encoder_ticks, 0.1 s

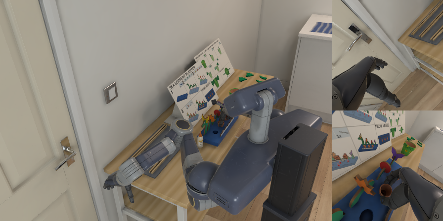R joints 78 69 -86 94 37 -72 83, 522 -459 812, 23 15 -96, 50 -87 -1, 33, tips 15 22 124, 24 69 125, 6 70 125, -10 43 56, -22 42 51. L joints -26 98 76 121 -67 -101 -91, 398 340 951, 0 0 -100, -100 0 0, 96, tips 15 12 123, 21 -106 124, 4 -106 125, -13 -107 122, -28 -104 102. Torso joints 466. Base. Camera -373 765 1891, 63 -55 -55, -69 -72 -5
2939,2828,1071,3115,2464,1228,2994,33,15,22,124,24,69,125,6,70,125,-10,43,56,-22,42,51,1752,3161,2912,3429,1289,904,1011,96,15,12,123,21,-106,124,4,-106,125,-13,-107,122,-28,-104,102,466,0,0,2048

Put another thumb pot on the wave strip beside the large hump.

2939,2829,1072,3115,2466,1227,2992,31,15,21,124,24,70,125,6,71,125,-11,42,56,-21,42,51,1752,3161,2911,3428,1289,905,1011,96,15,12,123,21,-106,124,4,-106,125,-13,-107,122,-28,-104,102,466,0,0,2048
